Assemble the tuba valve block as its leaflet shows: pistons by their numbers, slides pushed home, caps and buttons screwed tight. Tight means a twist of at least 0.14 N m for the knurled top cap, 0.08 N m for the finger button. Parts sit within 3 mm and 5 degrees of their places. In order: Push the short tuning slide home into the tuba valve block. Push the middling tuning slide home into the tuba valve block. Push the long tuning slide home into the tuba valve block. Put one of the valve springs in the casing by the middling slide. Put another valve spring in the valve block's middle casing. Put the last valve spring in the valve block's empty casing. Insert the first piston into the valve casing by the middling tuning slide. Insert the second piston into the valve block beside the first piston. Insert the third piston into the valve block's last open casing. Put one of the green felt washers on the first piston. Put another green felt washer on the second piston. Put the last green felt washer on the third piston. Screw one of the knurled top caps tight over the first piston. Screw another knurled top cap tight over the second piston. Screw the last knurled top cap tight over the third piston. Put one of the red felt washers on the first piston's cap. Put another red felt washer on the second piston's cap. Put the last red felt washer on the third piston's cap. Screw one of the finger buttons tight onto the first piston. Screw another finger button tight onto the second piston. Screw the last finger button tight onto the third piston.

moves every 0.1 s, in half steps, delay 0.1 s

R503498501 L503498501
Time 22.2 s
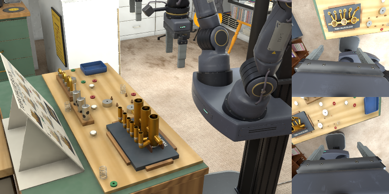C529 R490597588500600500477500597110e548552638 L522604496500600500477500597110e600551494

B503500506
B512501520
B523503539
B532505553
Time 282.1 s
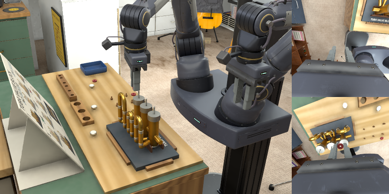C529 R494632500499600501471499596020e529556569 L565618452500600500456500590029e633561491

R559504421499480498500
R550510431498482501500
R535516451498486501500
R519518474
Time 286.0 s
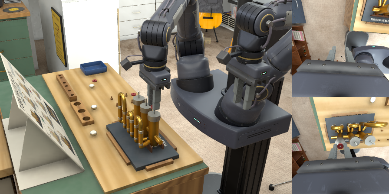C529 R507637481500600500456499590020e532565554 L565618453500600500456500590029e633561491

R502508504
R500510504
R500508504
R501508502
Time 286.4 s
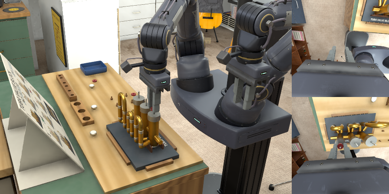C529 R507639482500600500456500590020e532565554 L565618453500600500456500590029e633561491

R501510502
R501510502
R502508504
R502508504
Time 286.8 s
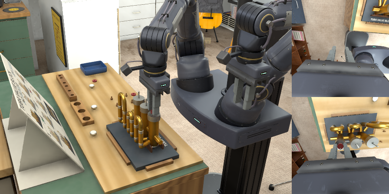C529 R507642481500600500456500590020e532565554 L565618453500600500456500590029e633561491

R502506504
hold
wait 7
R501498502500500500510
hold
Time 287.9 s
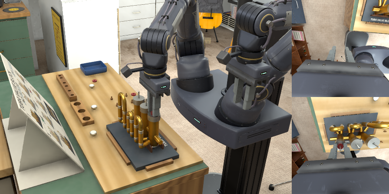C529 R507643482500600500456500590020e532565553 L565618453500600500456500590029e633561491

hold
hold
R500488504
R500470504
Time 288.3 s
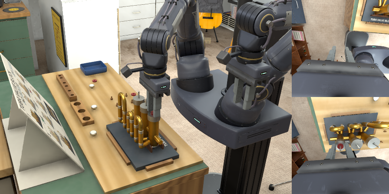C529 R507643482500600501456499590030e532565553 L565618453500600500456500590029e633561491

R500452509
R498440521
R494450540
R489470564
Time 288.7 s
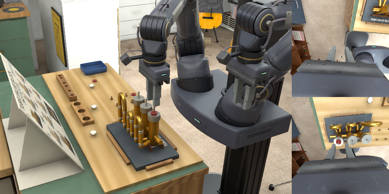C529 R506633484500600500456500590030e532563556 L565618452500600500456500590029e633561491

R485494584500500500503
R481510599
R480524603
R481534605500500500500
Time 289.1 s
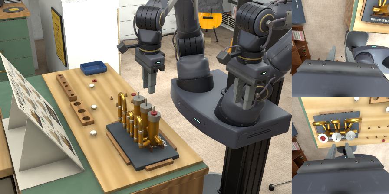C529 R503632502500600500456500590030e532555570 L565618453500600500456500590029e633561491

R482542602
R480546603
R481548600
R481548599
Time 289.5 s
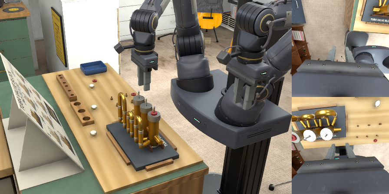C529 R498642523500600500456500590033e530550585 L565618453500600500456500590029e633561491

R481548599
R481548600
R481550600
R481548599
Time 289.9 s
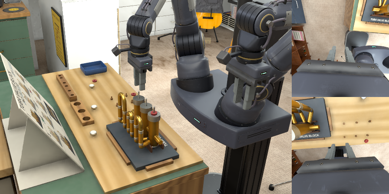C529 R494652543500600500456500590033e528549597 L565618453500600500456500590029e633561491

R482548598
R482548598
R483548593
R484548586e490504511
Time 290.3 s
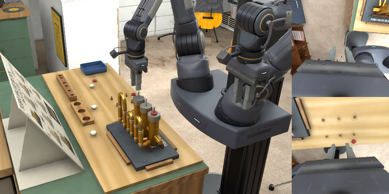C529 R490663564500600500455500590033e526549606 L565618453500600500456500590029e633561491

R487544569
R492532545
R495520524
hold
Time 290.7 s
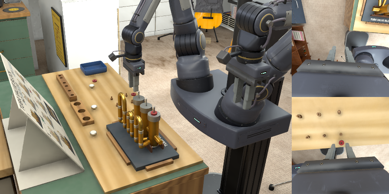C529 R488671576500600500456500590033e523550607 L565618453500600500456500590029e633561491

hold
R501500502
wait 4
R500500500
hold
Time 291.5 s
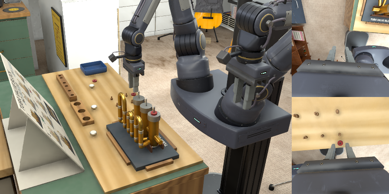C529 R488672577500600500456500590033e522550606 L565618453500600500456500590029e633561491

R502498499
hold
hold
R499514503
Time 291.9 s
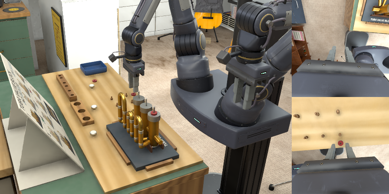C529 R488672576500600500456500590033e522550606 L565618453500600500456500590029e633561491

R499526503
R501528502
R501522502
hold
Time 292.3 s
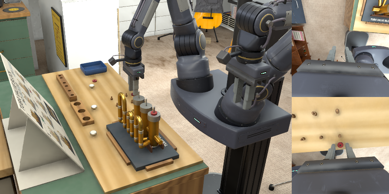C529 R488676576500600500456500590033e519551602 L565618453500600500456500590029e633561491

hold
hold
R503500501500500500483
hold
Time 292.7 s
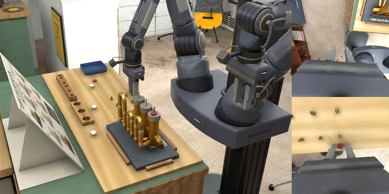C529 R488678577500600500456500590033e518551601 L565618453500600500456500590029e633561491

hold
hold
hold
hold
hold
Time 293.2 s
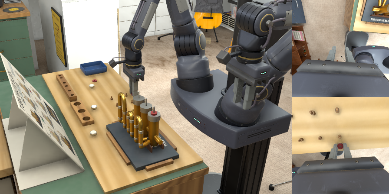C529 R488678576500600500456500590019e518551601 L565618453500600500456500590029e633561491

hold
R501482493
R504462480
R509444457
R512436433
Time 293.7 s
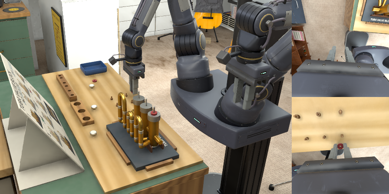C529 R488673574500600500456500590019e521550603 L565618453500600500456500590029e633561491

R515432416
R515438410
R516442408
R516442408
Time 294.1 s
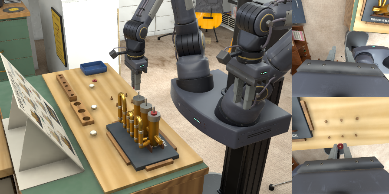C529 R491659556500600501456499590019e526549603 L565618453500600500456500590029e633561491

R516442408
R516440408
R516442409
R517440407
